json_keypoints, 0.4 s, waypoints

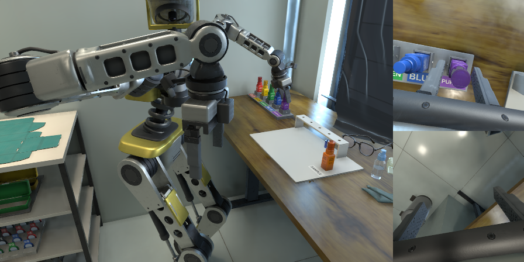R 282 -370 287, 0 0 -100, 0 100 0, 110. L 331 555 90, 27 19 -94, 57 -82 0, 44. Base. Camera 451 -810 569, -36 82 -44, 92 38 -3
{"right": {"points": [281.6, -370.2, 407.3, 281.7, -435.2, 287.3, 281.6, -305.2, 287.3]}, "left": {"points": [298.4, 531.9, 202.9, 349.4, 528.4, 89.7, 312.7, 581.4, 89.8]}, "base": [0.0, 0.0, 0.000]}

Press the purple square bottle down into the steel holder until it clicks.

{"right": {"points": [281.7, -370.3, 407.2, 281.7, -435.3, 287.2, 281.7, -305.3, 287.2]}, "left": {"points": [325.4, 549.8, 198.5, 350.4, 528.7, 78.7, 312.3, 580.6, 78.9]}, "base": [-0.1, -0.1, 0.000]}
